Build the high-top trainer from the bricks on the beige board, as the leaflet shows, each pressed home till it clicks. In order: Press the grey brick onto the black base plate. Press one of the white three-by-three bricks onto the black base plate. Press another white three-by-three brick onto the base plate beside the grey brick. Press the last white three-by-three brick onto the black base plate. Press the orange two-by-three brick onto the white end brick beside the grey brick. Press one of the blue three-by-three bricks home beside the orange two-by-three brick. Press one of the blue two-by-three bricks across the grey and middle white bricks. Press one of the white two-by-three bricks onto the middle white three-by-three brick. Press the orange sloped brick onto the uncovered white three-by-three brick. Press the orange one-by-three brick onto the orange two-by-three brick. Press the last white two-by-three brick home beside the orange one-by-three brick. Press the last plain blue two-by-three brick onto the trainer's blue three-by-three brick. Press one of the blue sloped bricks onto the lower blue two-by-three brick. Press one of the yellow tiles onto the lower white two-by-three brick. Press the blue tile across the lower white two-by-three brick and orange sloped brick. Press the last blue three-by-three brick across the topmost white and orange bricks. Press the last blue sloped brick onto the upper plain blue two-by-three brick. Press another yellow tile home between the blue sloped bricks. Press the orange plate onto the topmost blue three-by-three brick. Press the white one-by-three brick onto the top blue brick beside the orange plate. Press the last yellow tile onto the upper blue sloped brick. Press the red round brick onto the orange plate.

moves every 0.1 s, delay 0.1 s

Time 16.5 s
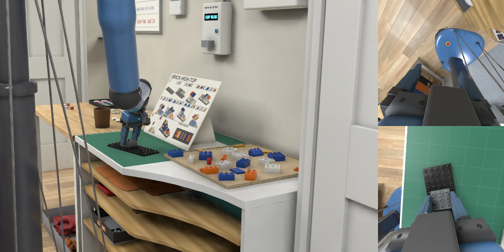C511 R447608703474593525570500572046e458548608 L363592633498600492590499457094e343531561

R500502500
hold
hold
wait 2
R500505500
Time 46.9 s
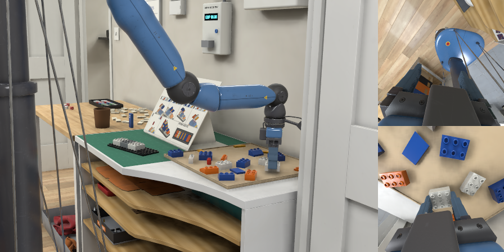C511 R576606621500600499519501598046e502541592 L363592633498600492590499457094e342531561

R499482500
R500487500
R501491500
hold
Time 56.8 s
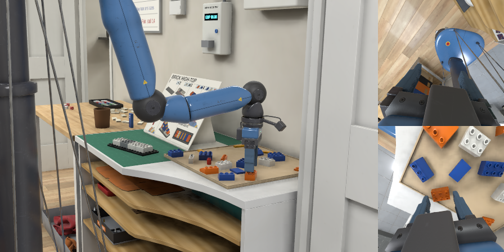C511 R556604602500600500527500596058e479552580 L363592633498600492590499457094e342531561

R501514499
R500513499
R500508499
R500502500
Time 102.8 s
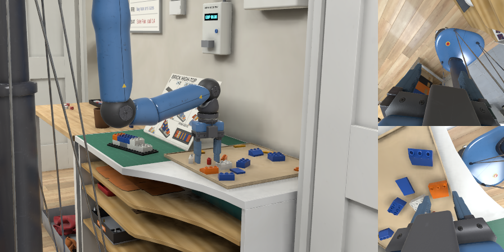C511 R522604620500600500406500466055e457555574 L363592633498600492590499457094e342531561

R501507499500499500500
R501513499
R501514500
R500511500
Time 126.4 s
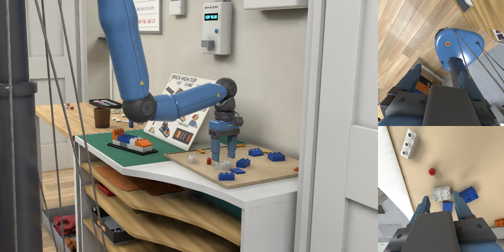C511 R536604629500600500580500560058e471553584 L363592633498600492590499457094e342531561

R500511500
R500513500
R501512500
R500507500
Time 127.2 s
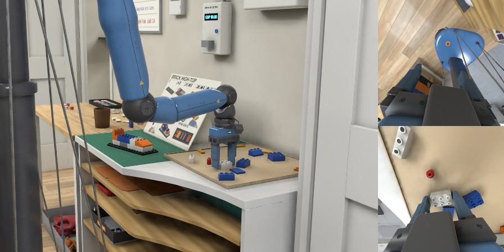C511 R536610630500600500580500560058e471553583 L363592633498600492590499457094e342531561

R500500500500500500460
R500500500500500500460
R500500500500500500490
R500500500500500500490
R500499500500500500490
R500497500
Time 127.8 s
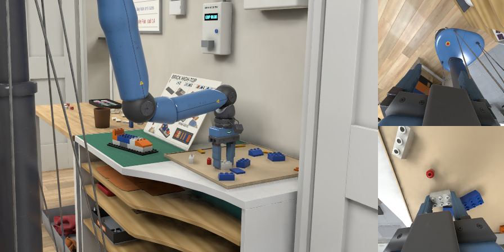C511 R536610630500600500580500560046e471553583 L363592633498600492590499457094e342531561

R500494500
R500488500
R500483500
R500482500
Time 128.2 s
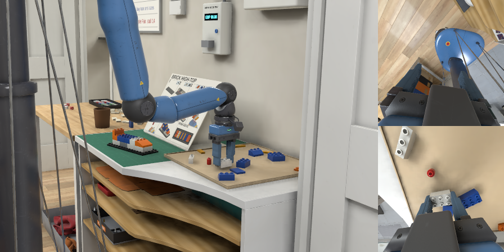C511 R536606630500600500580500560046e471553584 L363592633498600492590499457094e342531561

R500483500
R500487500
R500491500
hold
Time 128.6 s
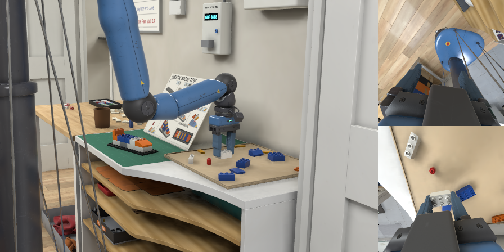C511 R536600629500600500580500560046e472553584 L363592633498600492590499457094e342531561

hold
hold
R495499505
R488498511
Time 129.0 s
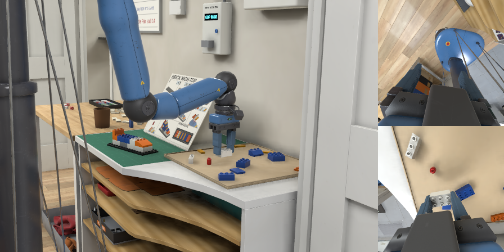C511 R536599630500600500580500559046e471553584 L363592633498600492590499457094e342531561

R478498519500499500500
R468498528
R460497535501498500500
R455496540501497500500
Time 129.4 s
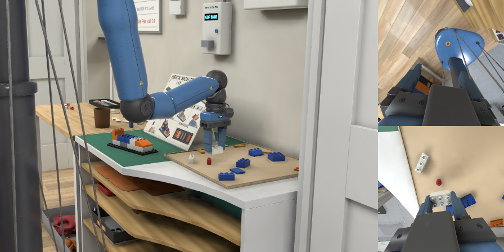C511 R525598640501600500580500561046e467554585 L363592633498600492590499457094e342531561

R453496542
R453496542500498501500
R453496542500497501500
R453496542
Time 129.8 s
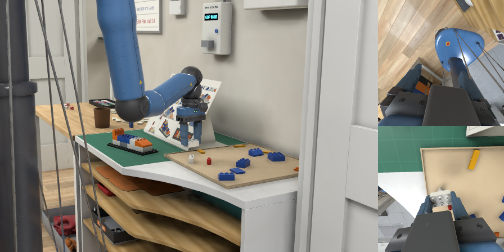C511 R504597657501600500577499564046e465553590 L363592633498600492590499457094e342531561

R452497542501498501500
R452496542501497501500
R453496542
R453496542500498501500
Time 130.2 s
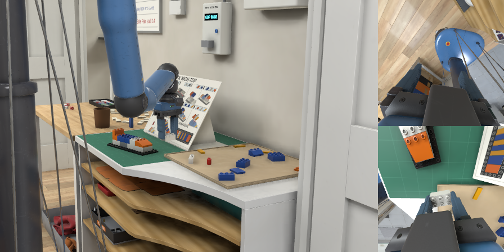C511 R485595673501600500575499566046e463552597 L363592633497600492590499457094e342531561

R452496543500497501500
R452496543
R453496542501498500500
R454496542501498500500
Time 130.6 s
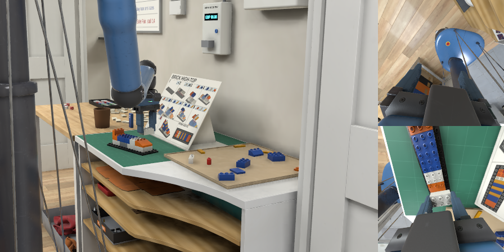C511 R462594693500600499573500569046e457544616 L363592633497600492590499457094e342531561

R457498538500498500500
R463502533500498501500
R474507524
R484510515501499500500
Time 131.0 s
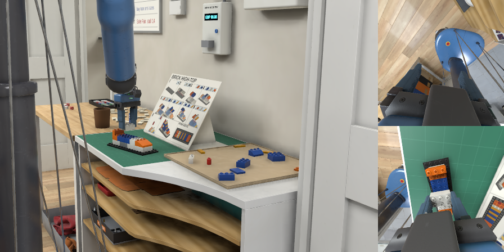C511 R444594708500600499570500571046e451535630 L363592633498600492590499457094e342531561

R493509507
R498507502
hold
R501501500
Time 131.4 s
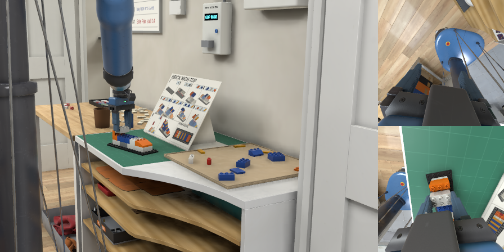C511 R441598711501600500570500571046e450533632 L363592633498600492590499457094e342531561

hold
hold
hold
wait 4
R498501503500500501500
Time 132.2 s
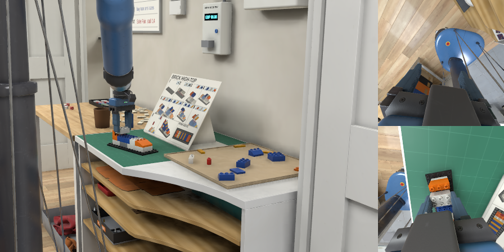C511 R441598711501600500570500571046e450533632 L363592633498600492590499457094e342531561

R496503505
R497503504
R499503501
R500503500
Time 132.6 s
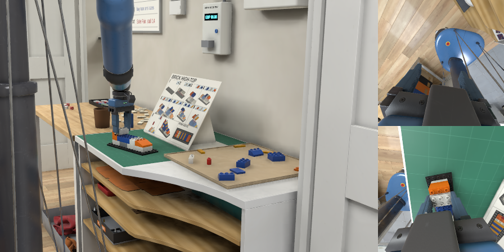C511 R440600713500600500570500571046e449532634 L363592633498600492590499457094e342531561

R500504500
hold
hold
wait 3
R500504499
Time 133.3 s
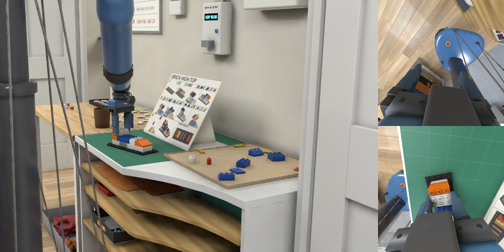C511 R440600713500600500570500571046e449532634 L363592633498600492590499457094e342531561

R500507499
R500509499
R500511499
R500513499
R500512499
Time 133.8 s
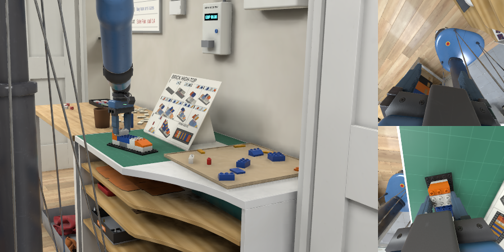C511 R440601713500600501570500571046e449531634 L363592633498600492590499457094e342531561

R500513499
hold
hold
hold
hold
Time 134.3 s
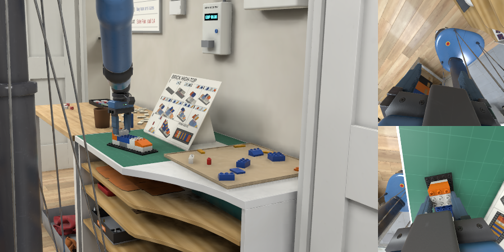C511 R440601713500600500570499571046e449531635 L363592632498600492590499457094e342531561

R500506499
R500501499499500501512
R500500499
hold
R500500499
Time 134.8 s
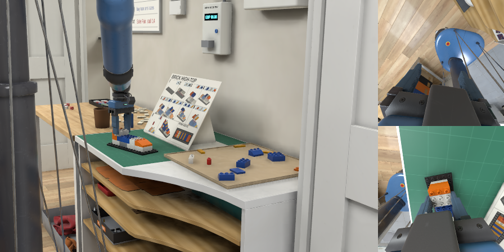C511 R440601713500600500570500571049e449532634 L363592633498600492590499457094e342532561

hold
R500499500
R500499500
R500496500
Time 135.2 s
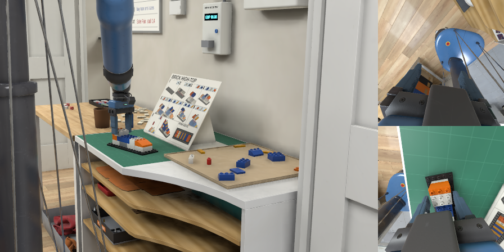C511 R440601712499600500570501571058e449532634 L363592633498600492590499457094e342531561

R501491499
R504486497
R508483494
R519484487500499500500
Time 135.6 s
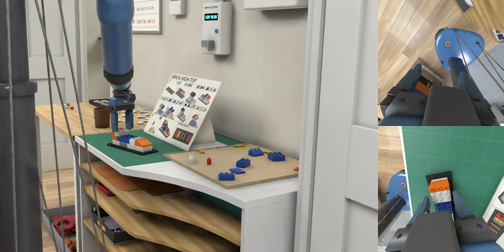C511 R441596712499600500570501571058e450533632 L363592633498600492590499457094e342531561

R531488479500498500500
R543496470500497500500
R551502465500497500500
R556505461500497500500
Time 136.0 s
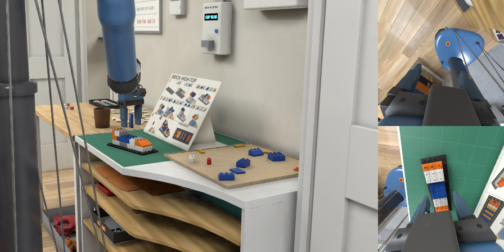C511 R453592704499600500568500573058e455540624 L363592633498600492590498457094e343531561

R557505461499496499500
R556505461499496499500
R556505461500497500500
R556506461500497500500
